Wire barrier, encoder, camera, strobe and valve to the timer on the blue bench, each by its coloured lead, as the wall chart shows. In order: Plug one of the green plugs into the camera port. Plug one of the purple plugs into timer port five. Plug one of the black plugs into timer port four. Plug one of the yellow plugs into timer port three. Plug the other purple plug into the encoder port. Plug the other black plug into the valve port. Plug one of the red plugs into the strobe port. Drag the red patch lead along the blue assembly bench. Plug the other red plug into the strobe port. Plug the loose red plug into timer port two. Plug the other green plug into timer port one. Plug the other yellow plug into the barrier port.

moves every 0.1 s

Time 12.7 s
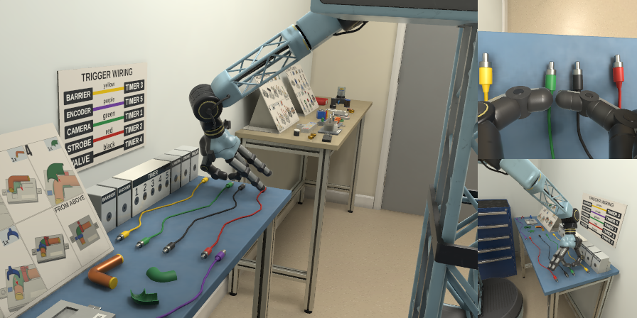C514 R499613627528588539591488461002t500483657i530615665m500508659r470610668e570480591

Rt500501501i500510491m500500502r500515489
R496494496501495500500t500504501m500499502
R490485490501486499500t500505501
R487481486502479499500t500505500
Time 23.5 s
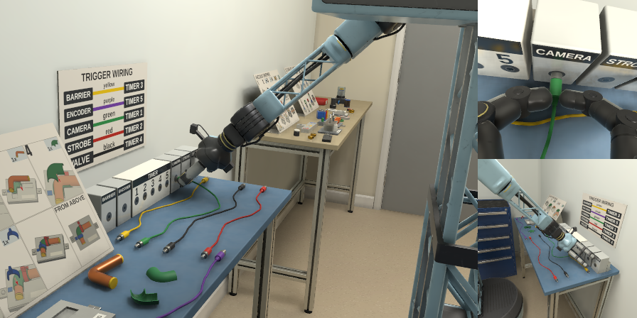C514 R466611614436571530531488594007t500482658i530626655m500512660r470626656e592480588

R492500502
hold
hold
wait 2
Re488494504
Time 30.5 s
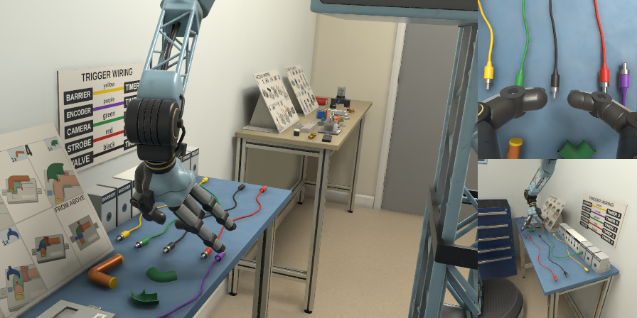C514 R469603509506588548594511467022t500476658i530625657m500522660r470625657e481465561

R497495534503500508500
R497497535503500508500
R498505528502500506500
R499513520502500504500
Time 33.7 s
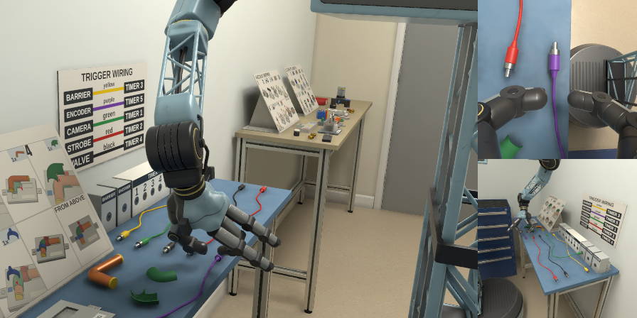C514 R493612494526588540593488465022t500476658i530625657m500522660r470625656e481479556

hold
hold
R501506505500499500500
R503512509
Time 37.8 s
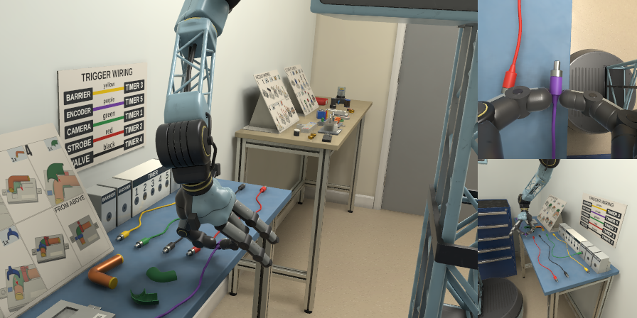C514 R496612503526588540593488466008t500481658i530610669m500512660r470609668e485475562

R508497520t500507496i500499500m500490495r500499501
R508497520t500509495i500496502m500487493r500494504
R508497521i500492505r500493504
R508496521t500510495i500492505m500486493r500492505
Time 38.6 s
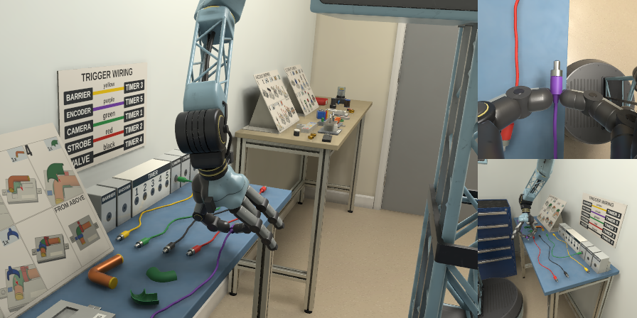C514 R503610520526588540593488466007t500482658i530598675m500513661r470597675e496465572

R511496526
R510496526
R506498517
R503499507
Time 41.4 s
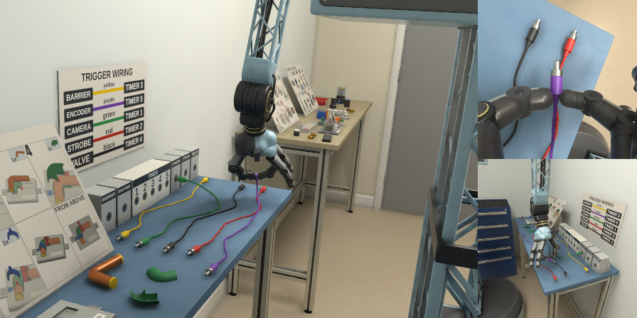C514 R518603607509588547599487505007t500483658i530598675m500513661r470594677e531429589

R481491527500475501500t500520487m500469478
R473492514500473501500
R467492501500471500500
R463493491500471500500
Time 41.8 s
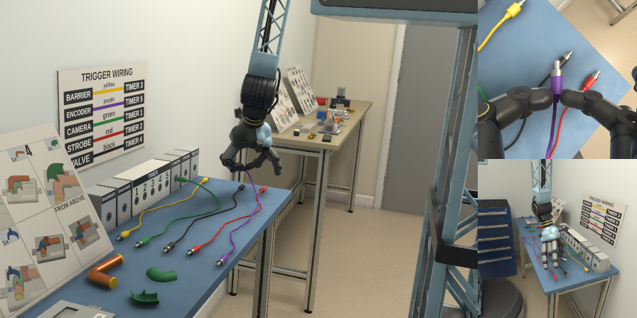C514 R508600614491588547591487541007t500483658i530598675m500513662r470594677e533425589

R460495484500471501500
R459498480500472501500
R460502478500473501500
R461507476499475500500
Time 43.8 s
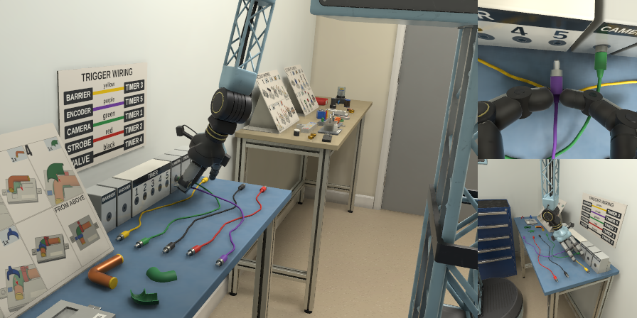C514 R470611597461588526534488593007t500483658i530620661m500513662r470616664e523437587

Ri500506495r500509493
Rr500506495
hold
hold
R495500501501501501500
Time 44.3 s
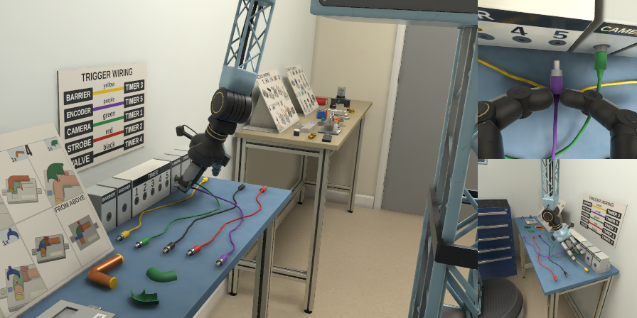C514 R470611597461588526534488593007t500483658i530626656m500513662r470626655e523437587

R490499502501503503500
R488499502
R490500503
R492500503
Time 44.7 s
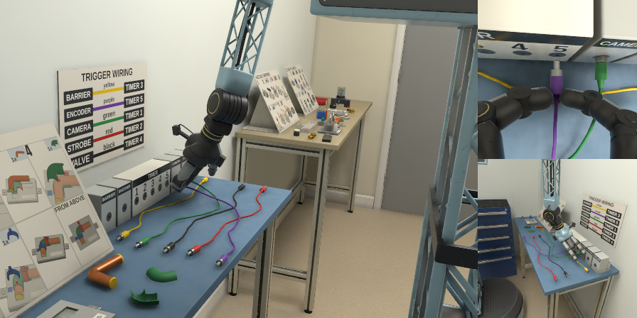C514 R466611598459587527536488592007t500483658i530626656m500513662r470626655e522438587

R493500503
R494499502501500502500
R496500501502499504500
R496501501504499509500
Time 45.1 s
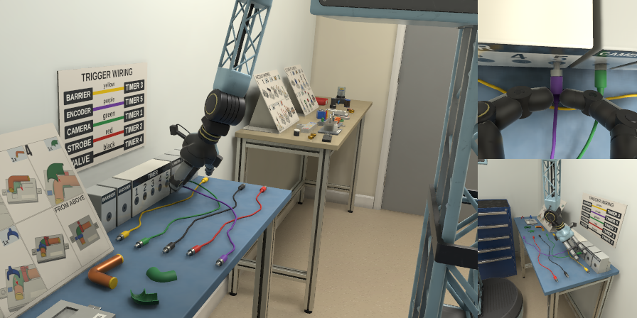C514 R464611599457586528536488592007t500483658i530626656m500513662r470626655e522439587

R496501501506498514500
R497502501507498517500
R497500502506498517500
R494499503504498512500
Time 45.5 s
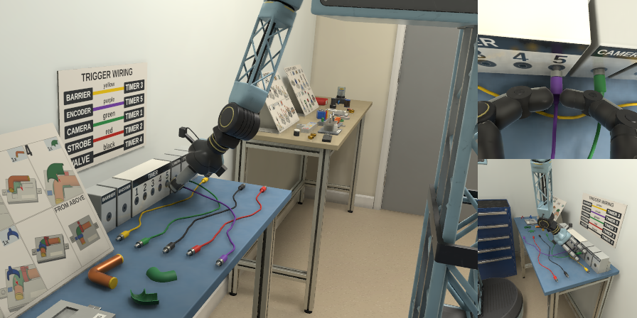C514 R463611599441573533537488592007t500483658i530626656m500513662r470626655e540452593

R491499503
R489499504
R488500504
R491500504
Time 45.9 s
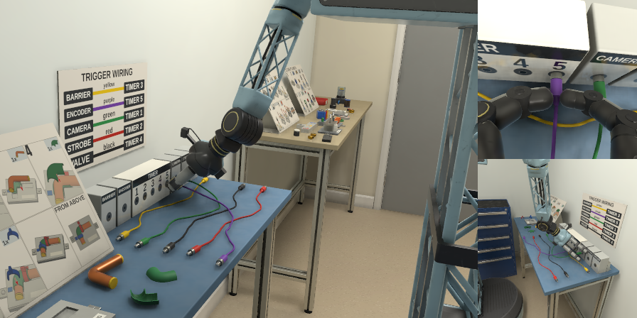C514 R461611600437570534536488592007t500483658i530626656m500513661r470626655e544455593

hold
hold
hold
hold
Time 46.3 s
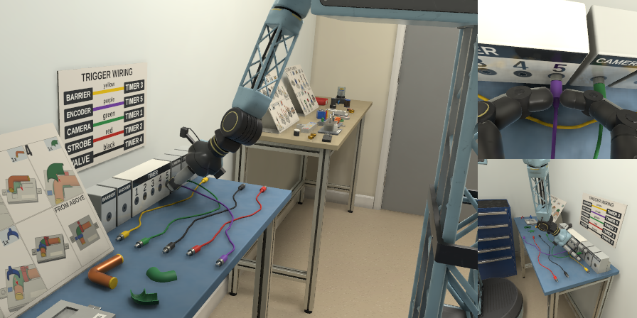C514 R461611600437570534536488592007t500483658i530626656m500513661r470626655e544455593

R497501501t500506497m500489495
R500501500t500500499m500499500
R502501499t500499500m500501500
R503499499t500499500
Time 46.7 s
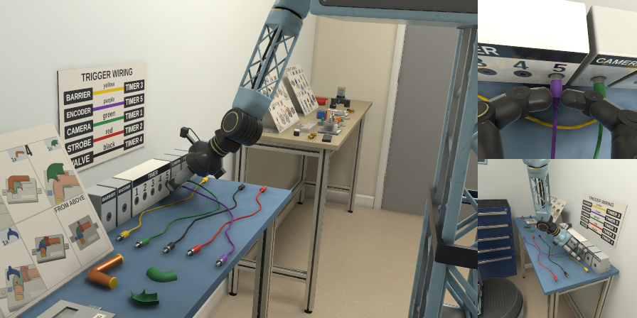C514 R461611600437569534536488592009t500482658i530626656m500514661r470626655e544455593

R505492498502500498500t500499500m500501500
R509484498505502497500t500498500m500501500
R515477502503510497500t500495500m500506500
R521477505499519497500t500493500i500499501m500508499r500499501
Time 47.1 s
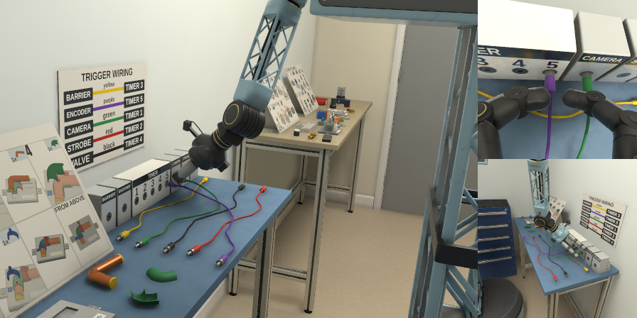C514 R466604600442570541543483589015t500479658i530626656m500517661r470626655e541448593

R525483509497525496500t500495500
R526492509497527495500t500498500
R525499509496528496500m500501500r500499501
R525501509496528496500
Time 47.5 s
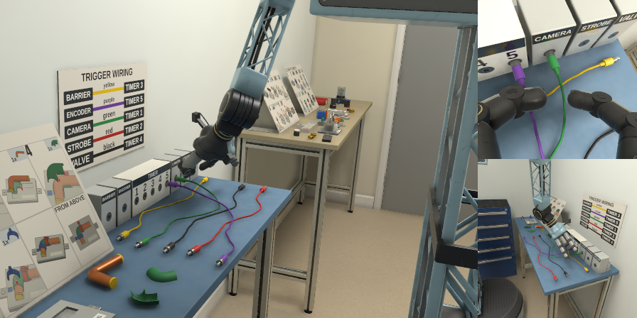C514 R476601604463575555572485568023t500476658i530625657m500522660r470625656e538442592

R526503509496528497500e494498499
R526503509495528497500e496500499
R526505509495528497500e499501500
R525505510495528498500
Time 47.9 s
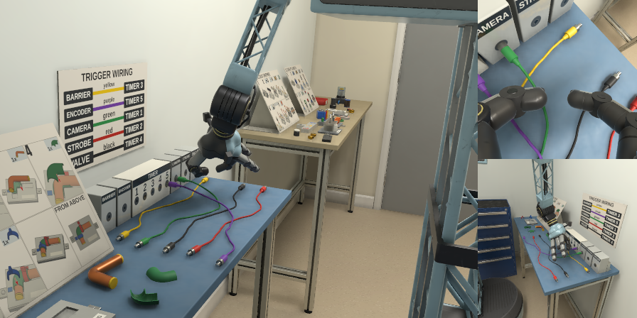C514 R487603608488580559592486538023t500476658i530625657m500522660r470625657e537442592

R525505509495528498500
R525505509495528499500
R524506510494528499500
R524508510494527500500
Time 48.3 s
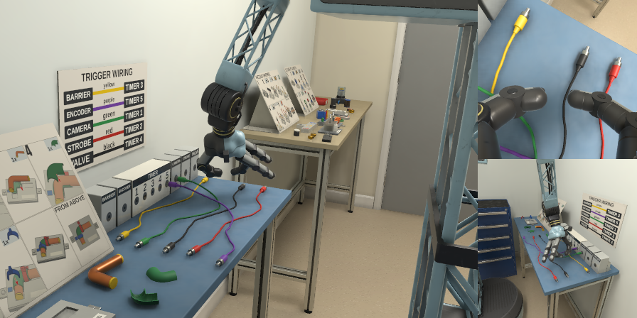C514 R498605612510584553599487502023t500476658i530625657m500522660r470625657e539442592

R522510511494527501500
R521512511495526501500e514512503
R515514512496521501500e511516503
R508515510497514501500e506517501
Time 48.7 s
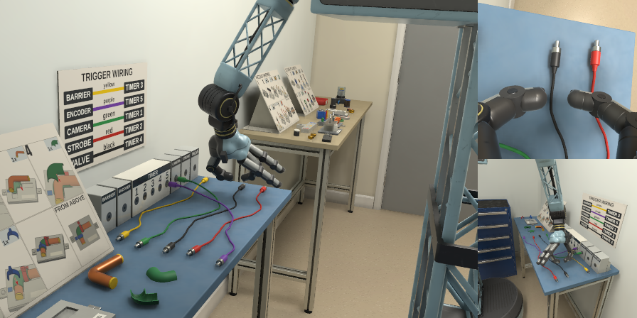C514 R505610616524587542595488471023t500476658i530625657m500522660r470625657e543447594

R503511506499507500500e501511500
Re501505500
R500500500500500500500
hold
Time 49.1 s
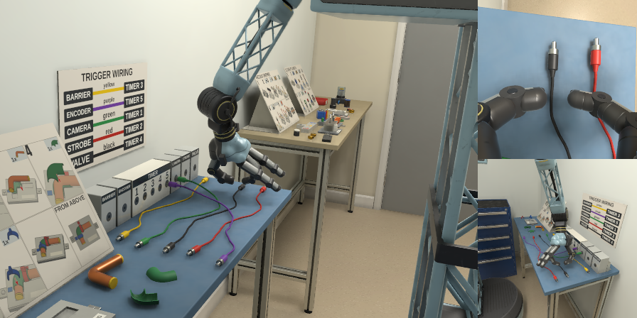C514 R506612617526588541594488467023t500476658i530625657m500522660r470625657e544450594

hold
R502506509
R504511517
R505514518
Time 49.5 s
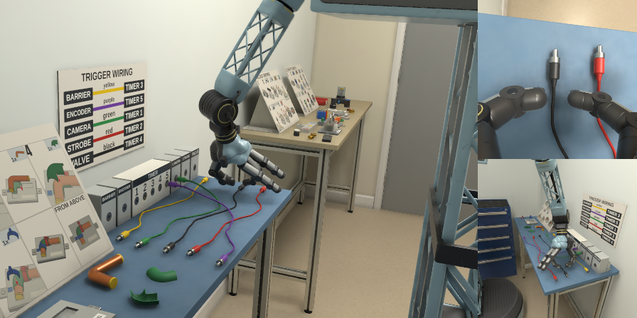C514 R507615621526588541594488467023t500476658i530625657m500522660r470625657e545452594

R504512513
R504510509
R503509507
R502507505
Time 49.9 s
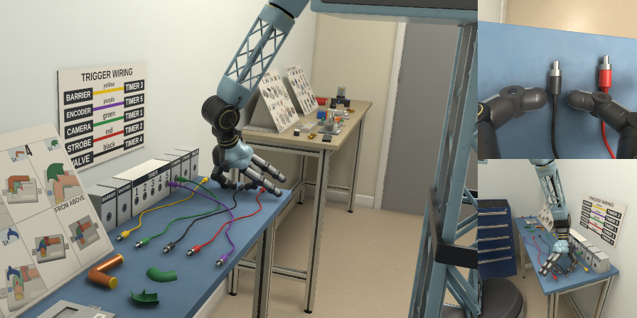C514 R508619625526588541594488467023t500476657i530625657m500522660r470625657e545456593

R500505502
hold
hold
hold
Rt500502502m500496500
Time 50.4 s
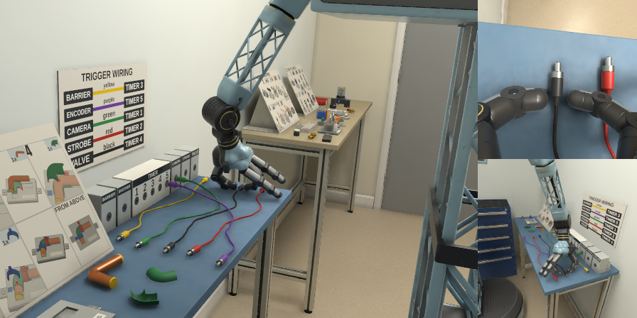C514 R508620626525588541594488467021t500477656i530625657m500522660r470625657e545456593

Rt500503502m500495500
Rm500495500
Rt500503501m500495500
Rt500503501m500495500
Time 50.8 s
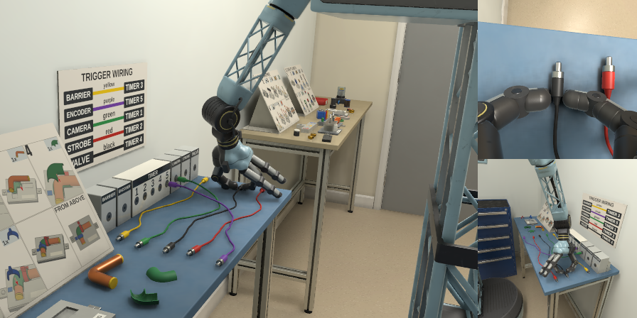C514 R508620626525588541594488467012t500481657i530625657m500516660r470625657e545456593

Rm500495500
Rt500503501m500498500
Rt500499500i500499501m500497498r500499501
Rt500500499i500493506m500495496r500493506
Rm500495497
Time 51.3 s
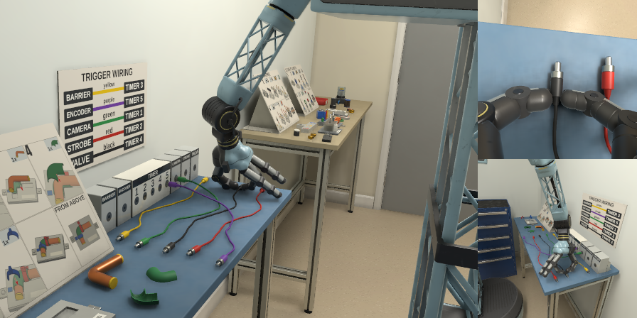C514 R508620626525588541594488467009t500482657i530623658m500513660r470623658e545457593

R501500500t500502500i500492506m500495498r500492506
R500497500i500492506r500492506
R500493500i500492506r500492506
R500490499i500492505r500492505
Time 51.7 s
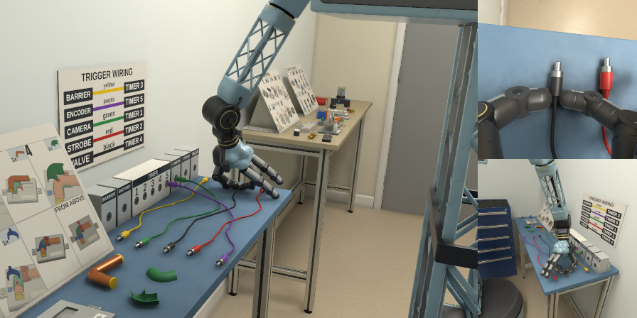C514 R508619626526588541594488467008t500481658i530613666m500512660r470613666e545456594

R500487499i500493505m500498499r500493504
R500484499i500496502r500496502
R500485501i500500499r500501500
R500492500i500502499r500502499
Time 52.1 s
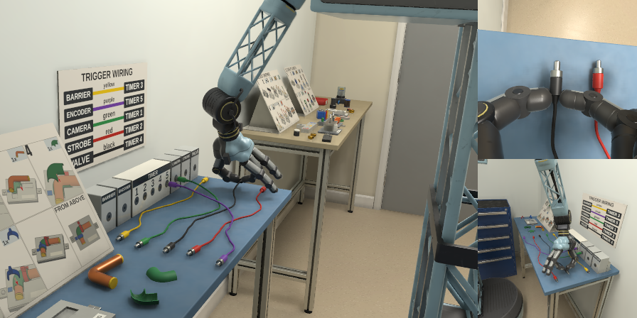C514 R508613626525588541594488467008t500482658i530606670m500512660r470607670e546450594

hold
hold
Ri500501499r500502499
R499497499m500497499
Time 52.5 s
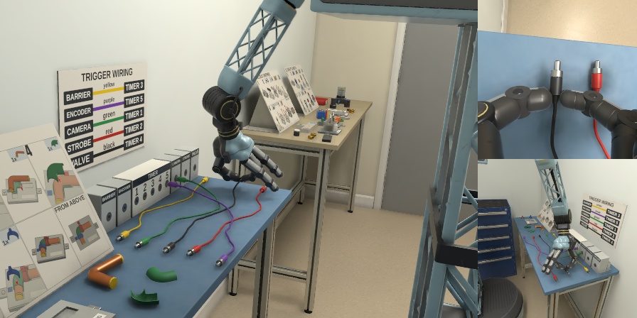C514 R508613625526588541594488467008t500482658i530609669m500512660r470609669e546450594

R497487496500496500500t500505497i500500499m500493497r500501500
R493475492500491499500t500508495i500496502m500488494r500496502
R488469486499484499500t500509495i500492505m500487493r500494503e499468499
R483471479499479499500t500510494i500493504m500485491r500494503e497471498
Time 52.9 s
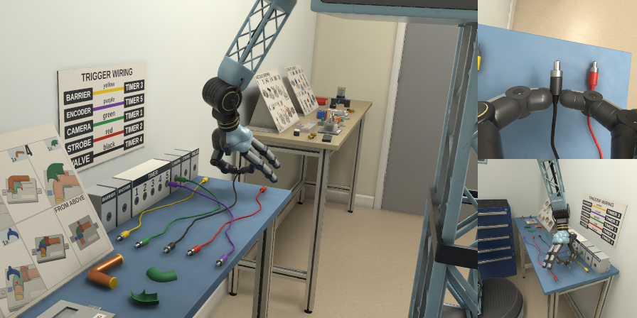C514 R505605623521588543597487479007t500482657i530606670m500512660r470607670e545441594

R480481475499475498500t500511494i500493504m500483491r500493504e493477497
R477490473499473498500m500482490e489487497
R475498471499472498500t500512493i500499501r500497502
R475502471499472498500i500501499m500481488r500501500
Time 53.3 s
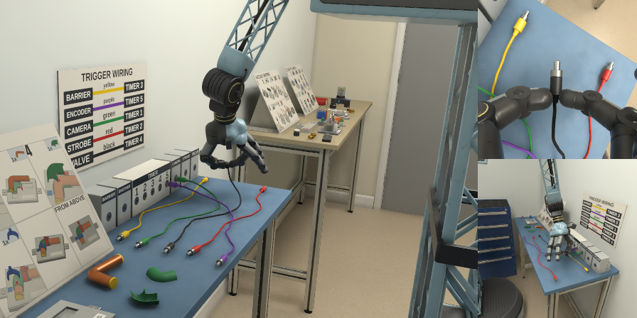C514 R496599612507588547598484515007t500482658i530600674m500512661r470600674e542434593

R476506470499471498500t500513492i500503499m500480487r500502499
R476506471500471498500r500502499
R475506471500471498500t500514492m500479487
R475506471500472498500t500514491m500478486e487505497
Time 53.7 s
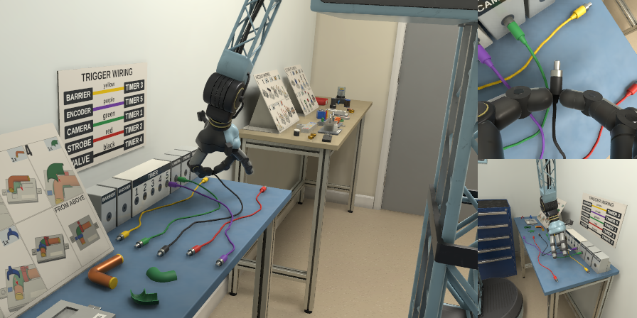C514 R486602600490588547583481553007t500482658i530603672m500512661r470603673e534435591

R474507472500472499500
R474508472500471499500t500515490m500476484r500499500
R474510475501471499500
R473512479501473499500
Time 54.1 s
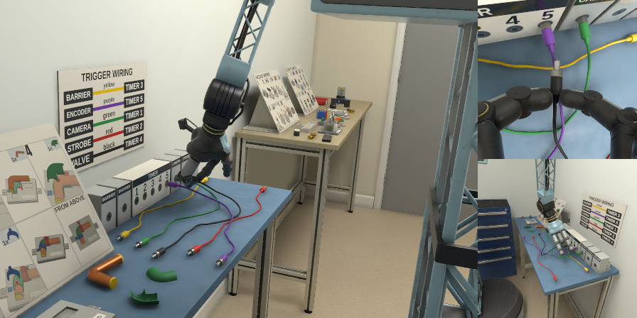C514 R475605589475588540555479581007t500483658i530603673m500513661r470602673e528437589

R475516490501478499500t500516490i500499500m500475483r500498501
R479517499500484499500i500498501m500474482
R488512503500491500500t500517489i500498501m500473481r500498501
Ri500496502r500498501
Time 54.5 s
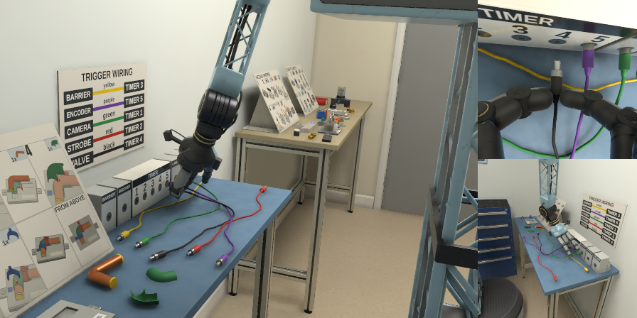C514 R466611587467588534534477591007t500483658i530601673m500513661r470600674e523441588

Rt500518488m500472480r500498501
Rt500515490i500496502m500476483r500496502
R500500500t500512493i500494502m500481488r500493503
Ri500516490r500515491
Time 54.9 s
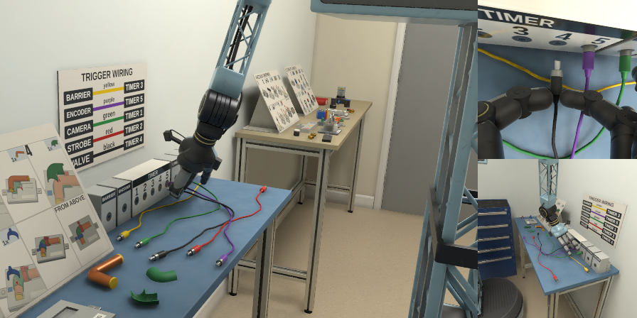C514 R466611587467588534533477592007t500483658i530596676m500513661r470596676e523442588

hold
Ri500517489r500517490
Ri500515489r500516488
Rr500513490
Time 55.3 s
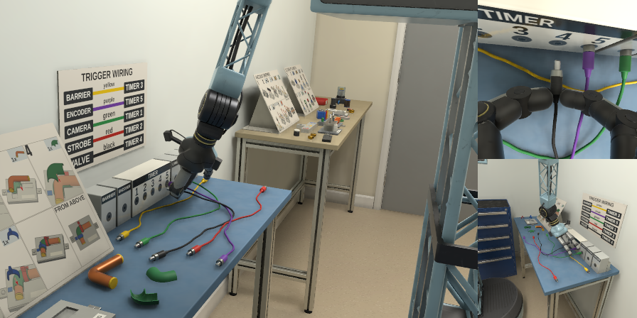C514 R466611587467588534534477591007t500483658i530616663m500513661r470616664e523442588

Ri500508494r500510492
Ri500505496r500505495
hold
hold
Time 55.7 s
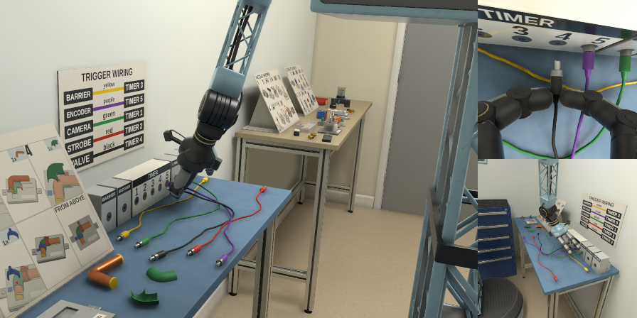C514 R466611587467588534534477591007t500483658i530626656m500513661r470625656e523442588

hold
R495500502
R490500504500500501500
R488500504
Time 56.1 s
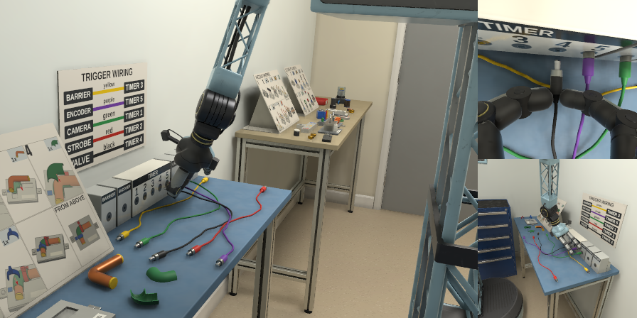C514 R464611588466588534534478591007t500483658i530626656m500513661r470626655e522442588

R491500503
R493500503
R494500502501500501500
R494500502501500502500
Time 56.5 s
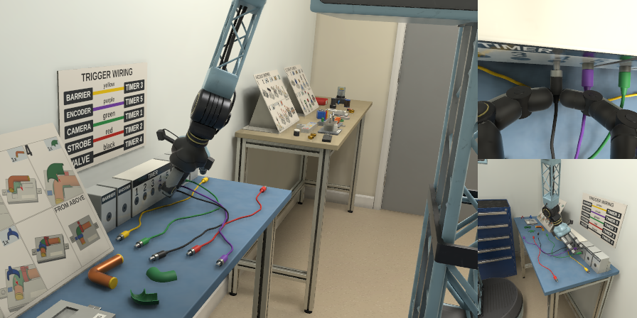C514 R461611589465587534534477591007t500483658i530626656m500513661r470626655e521442587

R495500501502499504500
R496501501504497510500
R497502501506496516500
R498502501507496520500
